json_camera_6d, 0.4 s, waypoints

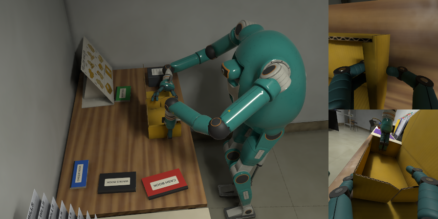R 12 -44 1952, -5 84 -55, -94 -22 -25, 119, tips 0 -66 148, 12 59 149, -12 80 142. L 22 125 1798, -7 63 78, 7 78 -62, 9, tips 0 14 129, 12 -12 130, -12 -12 130. Base. Camera 1238, -3 -78 -62
{"right": {"position": [0.012, -0.044, 1.952], "rotation": [0.331, -0.502, -0.799, -0.942, -0.222, -0.251], "gripper": 0.119, "thumb": [0.000, -0.066, 0.148], "index": [0.012, 0.059, 0.149], "middle": [-0.012, 0.080, 0.142]}, "left": {"position": [0.022, 0.125, 1.798], "rotation": [0.995, -0.016, 0.097, 0.073, 0.779, -0.623], "gripper": 0.009, "thumb": [0.000, 0.014, 0.129], "index": [0.012, -0.012, 0.130], "middle": [-0.012, -0.012, 0.130]}, "base": [0.000, 0.000, 0.000]}

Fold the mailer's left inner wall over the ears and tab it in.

{"right": {"position": [0.014, -0.031, 1.964], "rotation": [0.249, -0.521, -0.817, -0.968, -0.158, -0.195], "gripper": 0.103, "thumb": [0.000, -0.061, 0.149], "index": [0.012, 0.059, 0.149], "middle": [-0.012, 0.061, 0.149]}, "left": {"position": [0.020, 0.127, 1.803], "rotation": [0.984, 0.061, 0.166, 0.007, 0.924, -0.382], "gripper": 0.014, "thumb": [0.000, 0.017, 0.128], "index": [0.012, -0.014, 0.129], "middle": [-0.012, -0.014, 0.129]}, "base": [0.000, 0.000, 0.000]}
